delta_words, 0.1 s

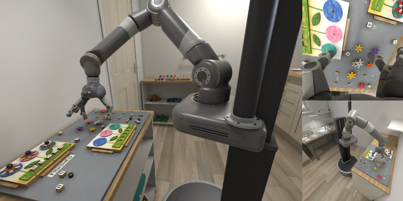R -304 295 658, -8 99 -7, -100 -8 6, 102, tips 0 -69 176, 30 124 157, 0 57 178, -30 124 157. Base. Camera 401, -2 32 95, 100 5 0

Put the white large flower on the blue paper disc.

R left 6 away 13 tipnear 2 ccw 20 tipleft 1 close 19t500509500i500500500m500488498r500500500 B500500500
